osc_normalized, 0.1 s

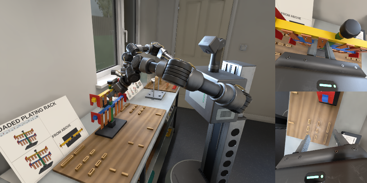R 561 -338 250, 4 38 -92, 100 -8 1, 76. L 694 -11 281, 61 -34 -71, -48 -88 0, 24. Base. Camera 671 915 654, -14 -92 -36, -99 15 1

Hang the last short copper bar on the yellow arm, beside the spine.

[0.000, 0.000, 0.000, 0.000, 0.000, 0.000, -0.39, 0.009, -0.005, -0.001, -0.013, -0.032, 0.002, 0.99, 0.000, 0.000, 0.000]
